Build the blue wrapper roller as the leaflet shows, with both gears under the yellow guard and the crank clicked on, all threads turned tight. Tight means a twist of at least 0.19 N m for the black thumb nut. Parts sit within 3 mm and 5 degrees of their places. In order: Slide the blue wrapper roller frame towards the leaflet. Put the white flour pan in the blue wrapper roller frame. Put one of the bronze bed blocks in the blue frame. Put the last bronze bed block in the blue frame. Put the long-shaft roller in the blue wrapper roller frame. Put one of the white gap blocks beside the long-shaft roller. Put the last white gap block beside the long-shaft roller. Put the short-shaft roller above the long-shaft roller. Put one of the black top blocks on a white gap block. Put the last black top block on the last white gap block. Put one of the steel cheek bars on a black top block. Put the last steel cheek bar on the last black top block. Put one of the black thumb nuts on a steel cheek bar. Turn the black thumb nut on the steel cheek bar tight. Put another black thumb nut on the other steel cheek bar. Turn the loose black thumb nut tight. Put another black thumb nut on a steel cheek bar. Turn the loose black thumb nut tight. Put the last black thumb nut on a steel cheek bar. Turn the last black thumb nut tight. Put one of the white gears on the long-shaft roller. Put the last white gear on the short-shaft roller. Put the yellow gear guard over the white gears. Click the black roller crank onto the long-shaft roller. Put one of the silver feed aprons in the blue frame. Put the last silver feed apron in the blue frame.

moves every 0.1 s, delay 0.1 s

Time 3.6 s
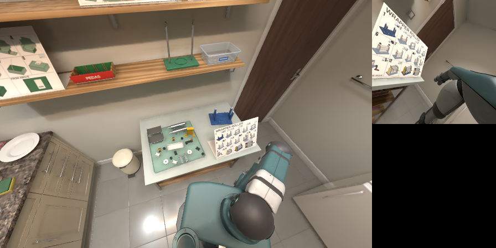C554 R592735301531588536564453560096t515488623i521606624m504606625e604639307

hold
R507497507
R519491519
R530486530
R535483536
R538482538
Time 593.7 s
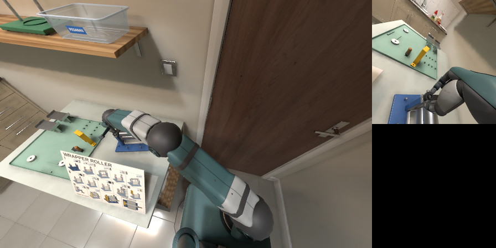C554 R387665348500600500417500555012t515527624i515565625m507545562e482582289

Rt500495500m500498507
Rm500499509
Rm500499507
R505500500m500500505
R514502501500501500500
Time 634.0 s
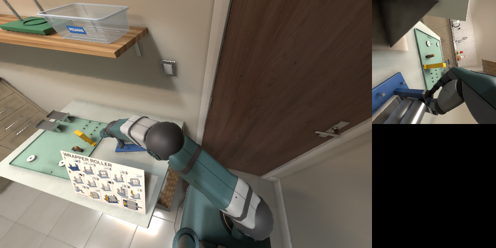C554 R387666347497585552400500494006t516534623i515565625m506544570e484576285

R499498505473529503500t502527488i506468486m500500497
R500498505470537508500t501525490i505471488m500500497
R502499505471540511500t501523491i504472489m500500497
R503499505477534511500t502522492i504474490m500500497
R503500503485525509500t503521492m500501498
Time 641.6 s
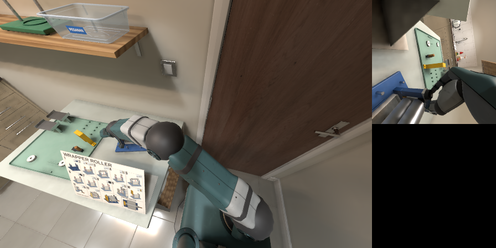C554 R387666348496584554400500492011t515529624i515567626m507544574e484576285

Rt501515495i503480494m500500498
Rt503528488i506468487m500500497
Rt505536482i508461480m500500497
R501499500497502500500m500500497
R501499500492506500500t505534483i508463481m500500497
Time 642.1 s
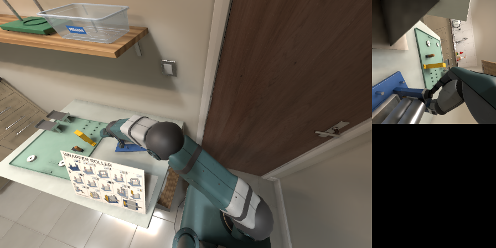C554 R387666348496584554400500492006t515533623i515564625m507544571e484576285

R501502501484514500500t506524488i506472485m500500497
R503503501475524501500t504507497i504479489m500500497
R504503502470533505500t504500501i503485494m500500497
R504503503468539509500t503495503i502490496m500500497
R505504502472538510500t503491505i500494498m500500497
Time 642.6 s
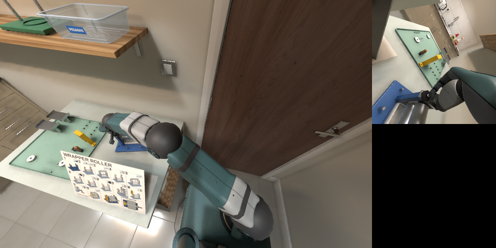C554 R387665348504597525403498525000t513551617i517556623m507544567e483580288

R505505501480530509500t503488506i499497499m500500497
R505505500488519507500t503485506i499499500m500501498
R504505499494509503500t503486506
Rt502485506i500499500m500500501
Rt502484507i500499500m500500503
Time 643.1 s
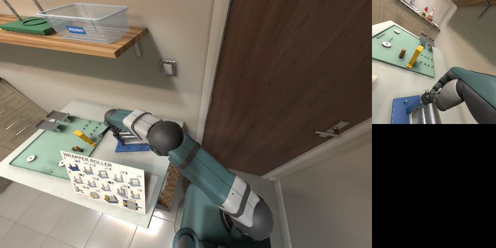C554 R387665349494600494424499565000t513551617i516558625m507545563e483581290

Ri500499500m499499504
R500500500500500500500i500499500m499500504
R500500499i500499500m500500504
R501501498m500500503
hold
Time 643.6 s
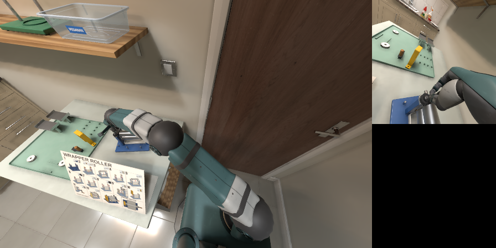C554 R387664349493600494424499565000t514548619i516559625m506544568e483581290

hold
hold
hold
R500500500500500500500
hold
hold
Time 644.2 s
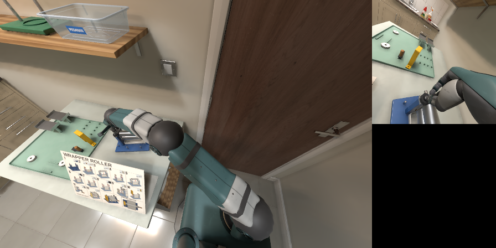C554 R387663349493600494424499565000t515541622i516559625m506544570e483581290

hold
hold
R500500500t500497501i500498500
Ri500500499
Rt500499500
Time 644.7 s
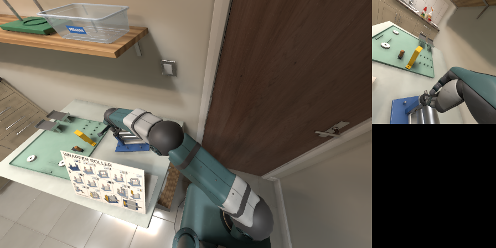C554 R387663349493600494424499565000t515536624i516558625m506544570e483581290

Ri500501500
hold
R501503498t500498500i500502501m500500501
R503509496499500499500t500493501i499506501m500500502
R503509496t500489501i499510501m500500502
R501505498500499499500t500490501i499510500m500500502
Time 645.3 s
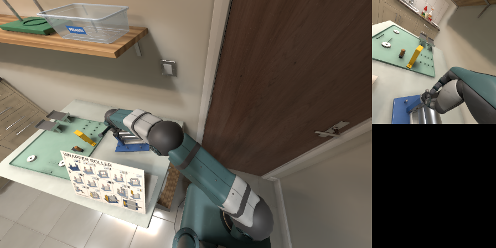C554 R388665349494600494424500565006t515532624i516562625m506544571e483581290

R500503499t500493500i500508500m500500502
R500500500501499499500t500497500m500500502
R500499500503495498500i500501500
R499499499507488495500
R498500497514477492500
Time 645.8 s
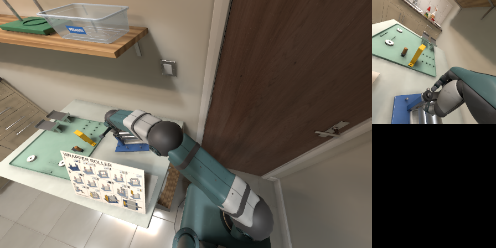C554 R388666348497600496421500561019t515523625i515571626m506544574e483581290

R498501495522466489500
R499501494528462490500
R501501494531463492500
R502501495528470496500
R501501496521480498500
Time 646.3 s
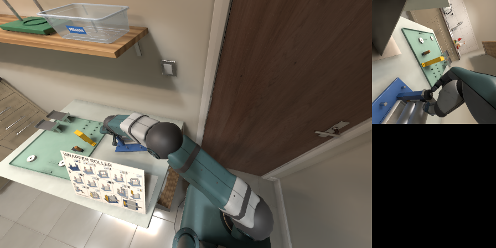C554 R388666348502591541400500506019t515523625i515571626m506544574e483578287

R501501498512489500500
hold
hold
Rt500503500i500497500
Rt500506500i500495500
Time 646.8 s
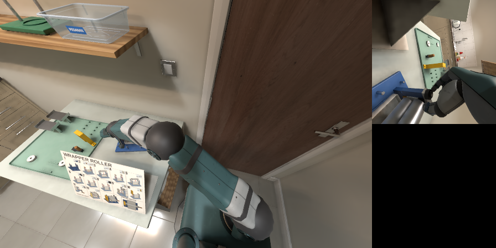C554 R388666347495584554400500492019t515523625i515571626m506544574e484575285

R500500500t500506500i500494500
Rt500505500i500494500
Ri500497500
Rt501511497i502487496m500500499
Rt502521492i504477491m500500497
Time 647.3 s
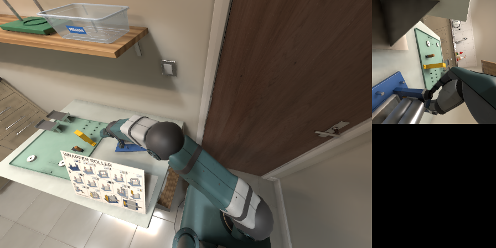C554 R387666347496584554400500492010t515530625i515566626m506544574e484576285

Rt502515495i503482494
Rt502519493i503478492m500500497
R501499499496503500500t503526489i504471487m500500497
R500499500491507499500t504529487i505468485m500500497
R500498502483516501500m500500497
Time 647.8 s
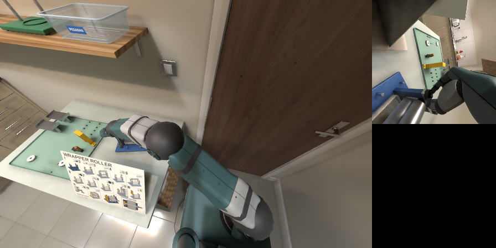C554 R387666348497586551400500495005t515533623i516564625m507544569e484576285

R500499503474526502500i505468485m500500497
R502503503469535506500t506519492i504477489m500500497
R503503503469540510500t506515494i503480491m500500497
R504504502474537511500t507511496i503484494m500500497
R504504500481529509500t507505498i501489496
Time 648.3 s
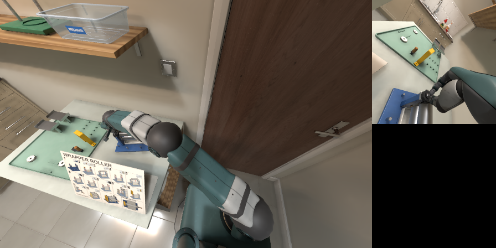C554 R387665349501600507412498548000t511545620i520556624m507544565e482581288

R503505497489517505500t503494502i497495498m500501498
R503504497495507502500t503490504i498498499
Rt504489505i499501500
Rt504488505i499502501m500500501
R500500500500500500500t504489504i499502501m500500502
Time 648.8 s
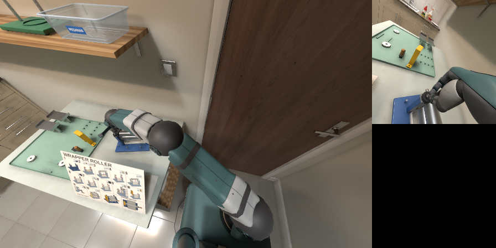C554 R388665349494600494424499565000t511545620i517557624m507545563e483581290

Rm500499503
Rt503495502i500499500m500499503
hold
Rm500500502
R500500500
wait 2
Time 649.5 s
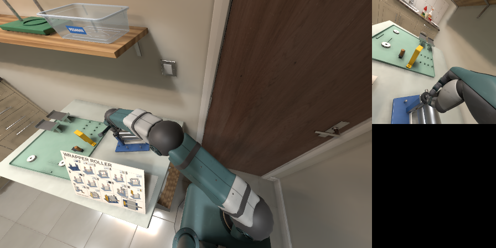C554 R388664349494600494424499565000t514538623i516558625m507544567e483581290

hold
R500504498
R500507496500499499500t501497501i500501500m500500501
Rt501492502i499507501m500500502
Rt501486502i499511501m499501504
Rt501484502i499511500m499501504
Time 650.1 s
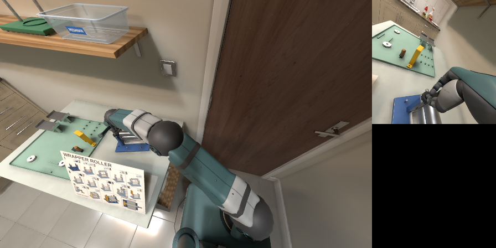C554 R387664349494600494424500565000t514539622i516561625m507544568e483581290

R500507498501498499500t502482502m500500502
R500506497504493496500t502480503i500503500m500500502
R500506496508485493500t503478503
R499503496517474491500t502488502m500500502
R499500495524464489500t500501500
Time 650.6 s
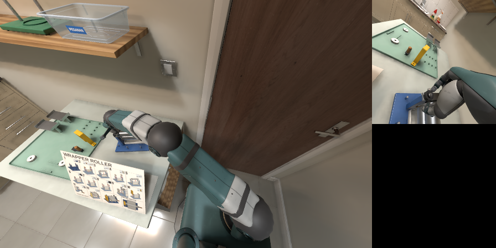C554 R388666348501600502415500553024t516518624i515571625m506544572e483582289

R500500494529461490500t499506500
R500501494531464494500t499506500m500499501
R501501495526473497500
R502501496518483499500
R501501499509492500500
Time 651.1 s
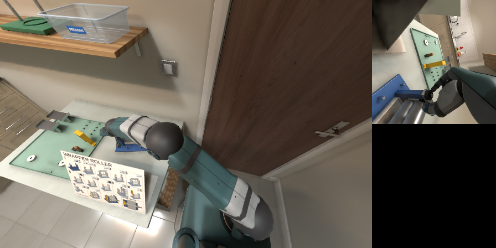C554 R387666347498587550400500496019t515523625i515571625m506543574e483577286

hold
hold
R501500500500500500500
hold
Rt500505500i500495500
hold
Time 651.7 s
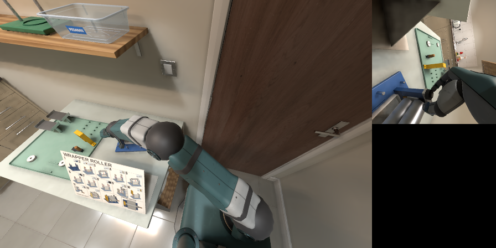C554 R388666347496584554400500492018t515523625i515570625m506543574e484576285

Rt500505500i500495500
Rt500505500i499500500
Rt500501500i500498500
Rt500510497i501488497m500500499
Rt502523491i504475491m500500497
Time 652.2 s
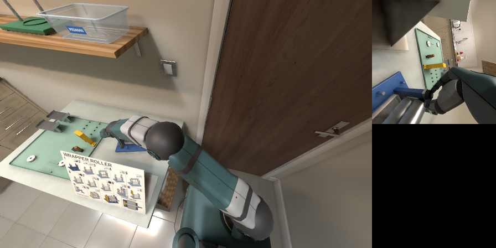C554 R388666347496584554400500492010t516530625i515567626m506543574e484576285

Rt502521492
R500499500499501500500t502518493i504479492m500500497
R500499499495504500500t502521492i504475490m500500497
R500499500489510500500t503526489i505471487m500500497
R500498502480519501500t504530486i506467484m500500497
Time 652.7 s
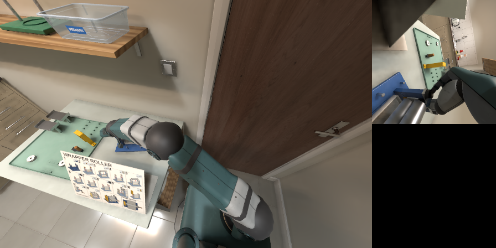C554 R387666347498586550400500496006t515533623i515565625m506543570e484576285

R500497504473529503500t505533484i507465482m500500497
R501498504469537508500t505532485i507465483m500500497
R502499503470540511500t505530486i506467484m500500497
R502499501477535511500t507526488i506470486m500500497
R501499499484525509500t507524489i505472487m500501498
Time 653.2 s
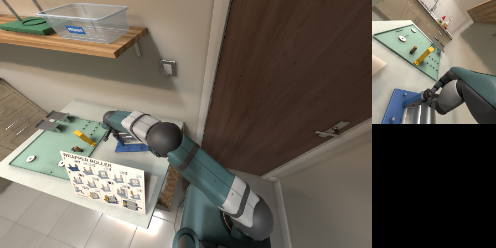C554 R388666348501600503414499551002t512536622i516562624m507544565e482581289

R501500498492513505500t508522490i504474488m500501498
R500500498497505502500t508521491i504476490m500501499
Rt509519493i503477491
Ri502477490
R500500499
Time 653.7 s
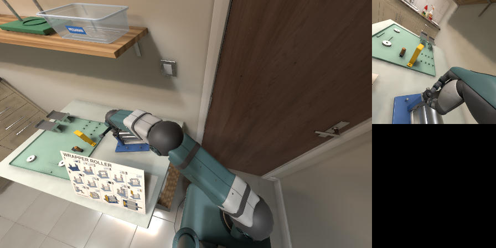C554 R388666348494600493424500565003t512536622i518563625m507545563e483581290

hold
hold
Rt509520492
Rt508517493i500479491
R499500496t503507498i499492498
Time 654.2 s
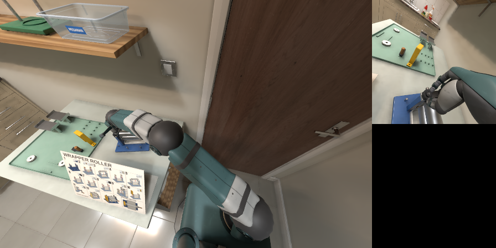C554 R388666349495600494424500565003t514535623i520562625m507545563e483581290

R498500495t499499500i500501500
R498500495t499497500i500503500
R498500496500499500500t500496500i501504500
Rt501496500
R499499498501498499500i501501500
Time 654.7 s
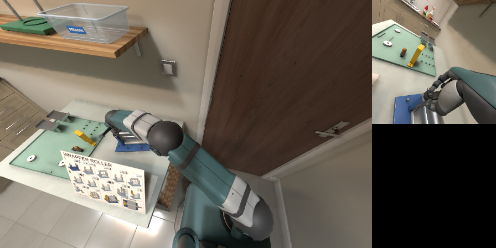C554 R388666348495600494424500565010t512531623i520567625m507545563e483581290

R500499499503494497500t501499500
R500500499507488495500
R499501497515476492500t501499500m500500501
R498501495523465489500t500497500i499500500
R499501494529461490500
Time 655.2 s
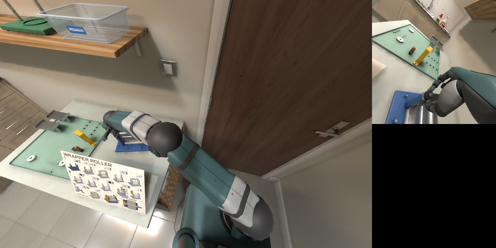C554 R388666348504599509410499543012t513529623i521568625m507545563e482581289

R500501494531463493500t500498500
R501501494527471496500
R502501496520481499500
R501501498511490500500
hold
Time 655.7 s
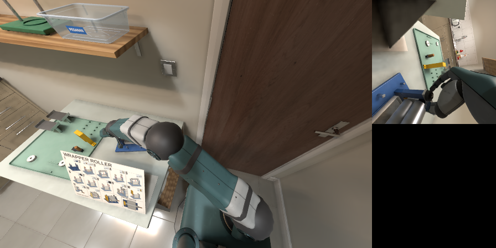C554 R388666347496585553400500493014t513527623i520568625m507545564e484576285

hold
Rt502500501i498501500m500499509
Rt502501501i496493500m500499511
hold
Rt501502501i498500500
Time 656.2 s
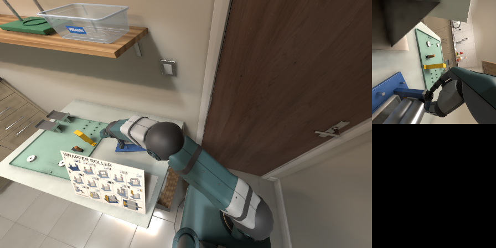C554 R387666347496584554400500492013t515527624i516566626m507543573e484576285

Rt500503501i499503500
hold
Rt500503499i500495499
Rt502520493i503476493m500500497
Rt504534484i507463483
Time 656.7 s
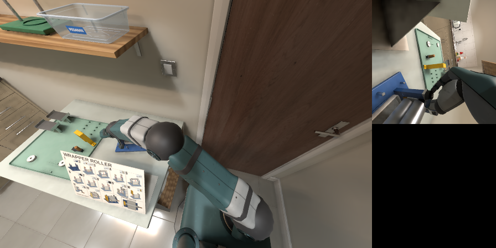C554 R387666347496584554400500492009t515530624i515566625m507544575e484576285

Rt505538481i508461480m500500497
Rt504535483i507464482m500500497
R501499501496504500500t504533485i507465483m500500497
R501498502490509500500t503530486i506468485m500500497
R500498504482517501500t503527488i505471487m500500497
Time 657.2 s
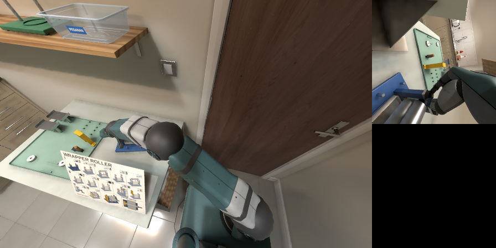C554 R387666347497586551400500495006t515533624i515564625m507544569e484576285

R500498505474527503500t503523491i505474490m500500497
R501498506470536507500t503521492i504476491m500500497
R502499506469540510500i499475490m500500497
R503499503475536511500t510527488i492471485m500500497
R504499504483527510500t512529487i498468484m500501498
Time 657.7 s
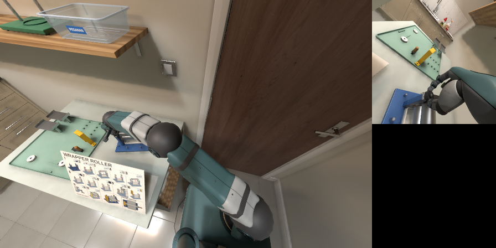C554 R387666348502600505413499549004t510534623i523563626m507544565e482581289

R503500503491515506500t512528488i499469485m500501498
R502500502496506502500t510527489i502472488
Rt505523491i504477491
Rt502519493i502481493
Rt501515495i501484495
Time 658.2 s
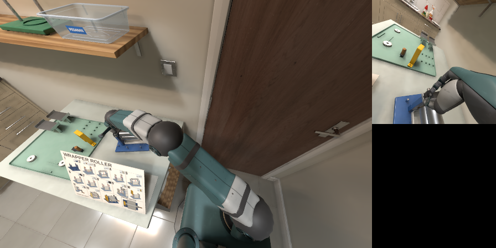C554 R388666348495600493424500565007t519532624i518563625m507545562e483581290

Rt500507498i499493498
R501500500t500499500i501500500
Rt500497500i501502500
R501500500t500496500i501504500
R501500500501499500500t498492500i500507500m500499504
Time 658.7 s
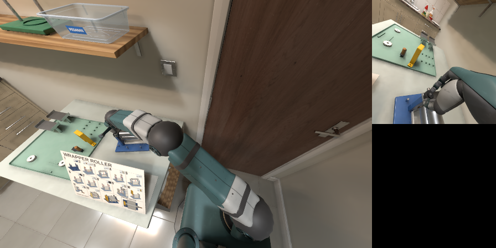C554 R388666348495600493424500565011t519529624i517566626m507545562e483581290

Rt497494500i499506500m500498507
R499499499503494498500t497496500i499502500m500498508
R498499499507487495500i499499500m499500506
R498500497515476491500t498500500m499501505
R499500495523465489500
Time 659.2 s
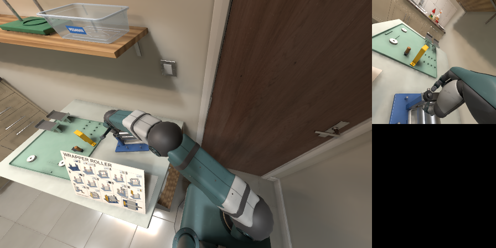C554 R388666348500600501416500554019t516523624i516571626m506543571e483581290

R499500494529461490500
R500501494531463493500m500500501
R501502495527471496500
R502502496520481499500
R501501498511491500500
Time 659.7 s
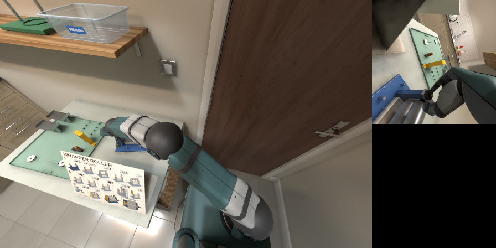C554 R388666347498587549400500497019t515523624i516571626m506544574e483577286

R501500500504497500500
hold
hold
Rt500503500i499495499
Rt500509500i499494499
Rt500504500i500494500
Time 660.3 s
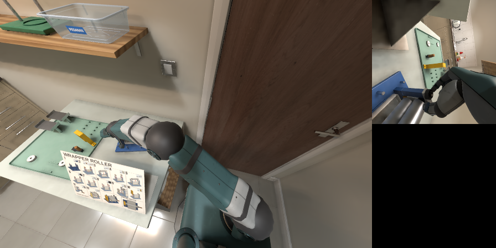C554 R388666347496584554400500492017t515524624i515569625m506544574e484575285

Rt500504500i500501500
Rt500503500i500501500
hold
Rt500501499i500496499
Rt501513496i502483496m500500498
Rt503528488i505468487m500500497
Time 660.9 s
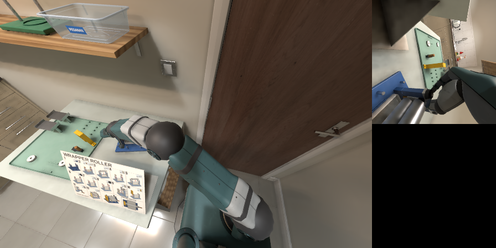C554 R388666347496584554400500492009t515531624i515567625m506544574e484575285

Rt503530487i506467486m500500497
Rt504533484i506465483m500500497
R500500499496503500500t506535482i506462480m500500497
R501503498490508499500t507522488i506472484m500500497
R503502500481517500500t505508496i504478488m500500497
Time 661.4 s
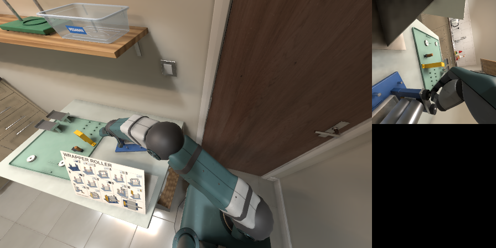C554 R387665348496585552400499495000t513552616i517554622m506544569e484576285

R503502501473527502500t504503499i503484492m500500497
R504502503469535506500t504497501i502489495m500500497
R505503503469540509500t504492504i501494498m500500497
R506503503474536510500t504487505i501499499m500500497
R506504501482528509500t504487506i500499499m500501498
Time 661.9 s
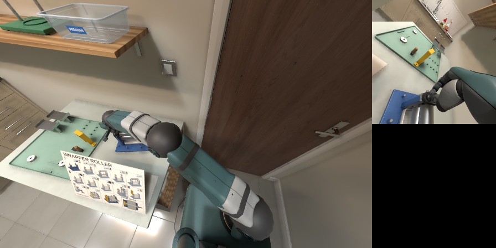C554 R387665348501600506413499549000t512552616i517557623m506544564e482581289

R505504500490516506500t503486506
Rt503493505i500491498
Rt503501501i502483494
R502505498499500499500t504505500i503480492
Rt503502500i503484493
R500500500500500500500t503496503i502489496
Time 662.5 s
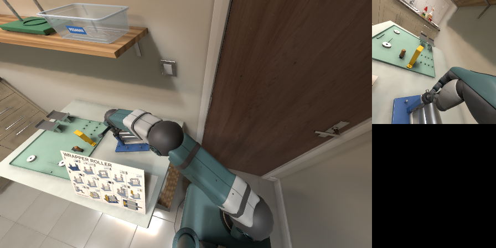C554 R387665348494600494424499565000t513551617i516558624m506545563e483581290

Ri502489496
hold
Rt503499502i502488496
R500500500t503498502i501490497
Rt502493504i500495499m500500501
Rt502490504i499498499m500500503
Rt502491503i500498499
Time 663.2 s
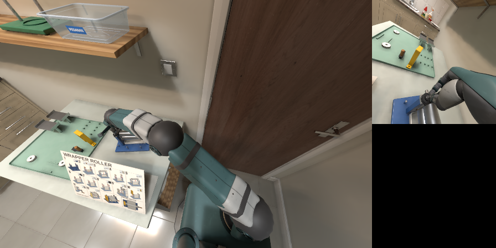C554 R387664349494600494424499565000t513548619i516557625m506545563e483581290

Ri501497498m500499503
Rt502492502i501498499m500500502
Rt502488503i500505501m500499503
Rt502481504i499512502m500498504
Rt501479504i498514502m500499505
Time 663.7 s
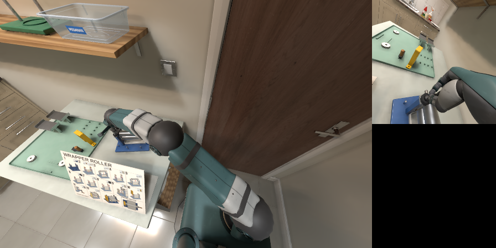C554 R387664349493600494424499565000t514542620i517558624m506544568e483581290

Rt500480504m500499504
Rt500491501
Ri500502500m500500502
Rt500501500m500501502
hold
hold
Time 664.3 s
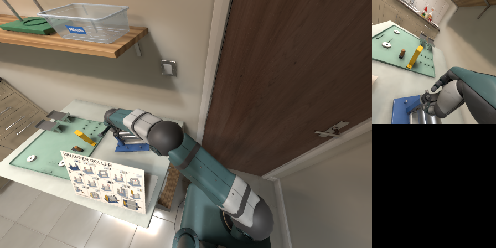C554 R387664349494600494424499565020t515522624i515571626m506543574e483581290

R501501499501498499500
R502504498504494498500
R502506497507490497500
R500503497510487497500
R500501497511485497500
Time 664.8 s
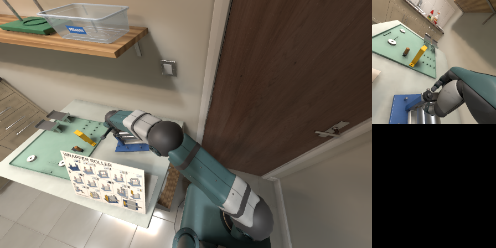C554 R388666348497600501418497557019t515523624i515571626m506543574e483580289

R500500498512485496500
R500500498511486496500
R500500498511486496500
R499500498512486497500
R500501498512486497500
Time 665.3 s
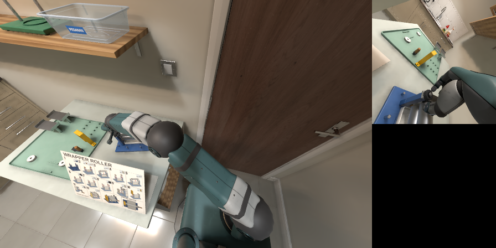C554 R388666348501598521406494532019t515523624i515571626m506543574e483579288

R500501498512486496500
R500500498512486496500
R500500498513486496500
R501501498513486496500
R501501498512488496500
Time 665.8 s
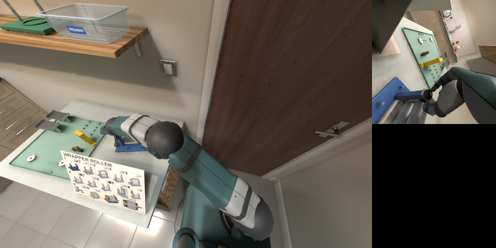C554 R388666348499590543400496506019t515523624i515571626m506543574e484577286

R500501498510490497500
R500501498508492498500
hold
hold
hold
